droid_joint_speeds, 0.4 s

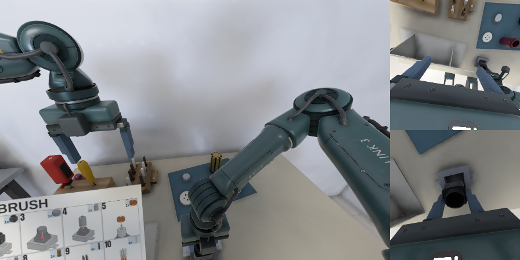R joints 106 20 -120 131 -95 61 109, 273 -59 75, 0 1 -100, 0 -100 -1, 49. L joints 127 43 -99 109 -60 97 -114, 384 162 331, 0 0 -100, 0 -100 0, 110. Torso joints 316. Base. Head -9 29. Camera 119 -14 530, 86 -13 -49, -15 -99 0

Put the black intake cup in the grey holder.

[-0.03, 0.06, -0.04, -0.09, -0.01, -0.02, -0.15, 0.60, 0.00, 0.00, 0.00, 0.00, 0.00, 0.00, 0.00, 0.00, 0.000, 0.000, 0.000, 0.000, 0.00, 0.00]
